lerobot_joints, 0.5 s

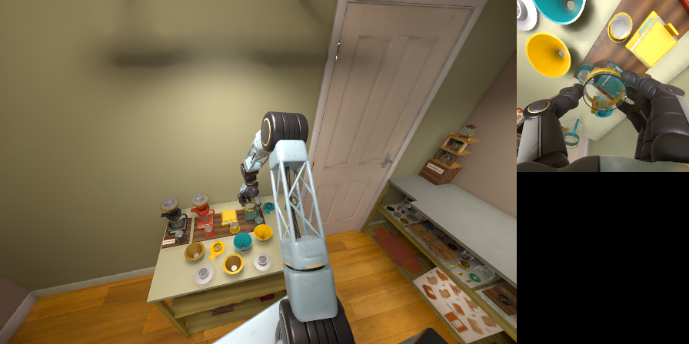R joints 21 44 11 98 -12 39 -23, 736 -154 191, 0 0 -100, 95 33 0, 69, tips 0 -44 175, 30 38 177, 0 49 178, -30 39 177. Torso joints 632. Base. Camera 19 163 1000, 73 -38 -58, -46 -89 0
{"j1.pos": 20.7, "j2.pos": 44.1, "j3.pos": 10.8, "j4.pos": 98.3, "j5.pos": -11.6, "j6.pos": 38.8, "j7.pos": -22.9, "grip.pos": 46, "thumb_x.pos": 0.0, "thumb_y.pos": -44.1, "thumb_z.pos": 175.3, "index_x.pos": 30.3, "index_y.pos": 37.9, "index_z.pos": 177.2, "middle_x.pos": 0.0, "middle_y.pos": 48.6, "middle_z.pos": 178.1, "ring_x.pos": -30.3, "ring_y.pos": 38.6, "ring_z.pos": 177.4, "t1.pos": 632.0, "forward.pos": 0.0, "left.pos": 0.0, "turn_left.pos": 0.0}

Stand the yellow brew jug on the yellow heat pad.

{"j1.pos": 8.9, "j2.pos": 51.3, "j3.pos": 6.9, "j4.pos": 85.5, "j5.pos": -8.2, "j6.pos": 43.3, "j7.pos": -6.0, "grip.pos": 36, "thumb_x.pos": 0.0, "thumb_y.pos": -24.0, "thumb_z.pos": 171.3, "index_x.pos": 30.3, "index_y.pos": 32.4, "index_z.pos": 176.4, "middle_x.pos": 0.0, "middle_y.pos": 29.1, "middle_z.pos": 175.9, "ring_x.pos": -30.3, "ring_y.pos": 31.4, "ring_z.pos": 176.3, "t1.pos": 632.0, "forward.pos": 0.1, "left.pos": 0.0, "turn_left.pos": 0.0}
